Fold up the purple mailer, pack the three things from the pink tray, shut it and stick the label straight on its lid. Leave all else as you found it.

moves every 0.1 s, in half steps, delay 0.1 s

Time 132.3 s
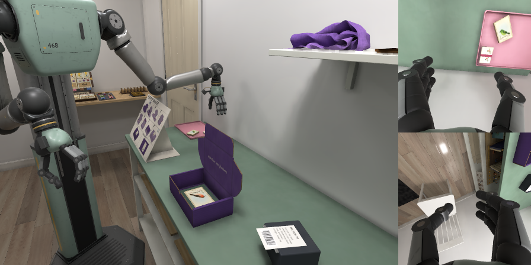C522 R406595397535591476593470521044t500468645i523530647m500530647r477530647e318572462 L525602601500600498457502590120t500570645i523432647m500432647r477432647e443559566

L454556591
L461560591503500500500
L467564589505498497500
L472564583505500494500
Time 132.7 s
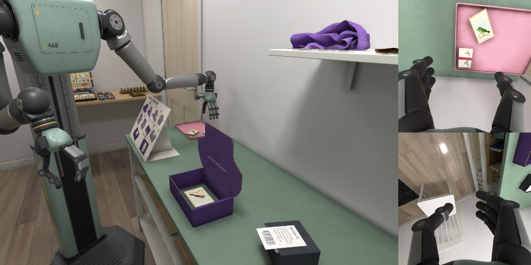C522 R406595397535591476593470521044t500468645i523530647m500530647r477530647e318572462 L515617625498600498456501590120t500570645i523432647m500432647r477432647e441557575

L483540549
hold
L499496498
hold
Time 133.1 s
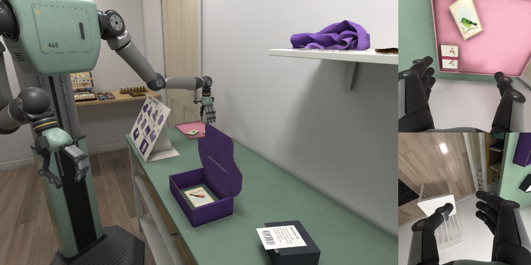C522 R406595398535591476593470521044t500468645i523530647m500530647r477530647e318572462 L512624633500600500457500590120t500570645i523432647m500432647r477432647e440555580

L498502497
L499536496
L501568492
L500570490500502500500
